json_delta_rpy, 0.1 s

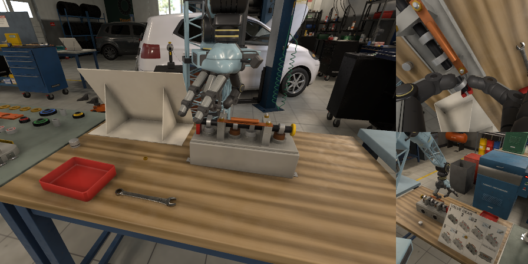R 714 -145 192, 2 0 -100, 53 -85 1, 16, tips 0 -21 158, 30 125 157, 0 19 160, -30 124 157. Base. Camera 1221 -312 394, -87 16 -47, 18 98 0

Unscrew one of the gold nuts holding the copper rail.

{"arm": {"position": {"x": -0.1, "y": -0.5, "z": -5.8}, "rotation": {"roll": 0.0, "pitch": 0.0, "yaw": 1.0}, "grip": 0.07}}
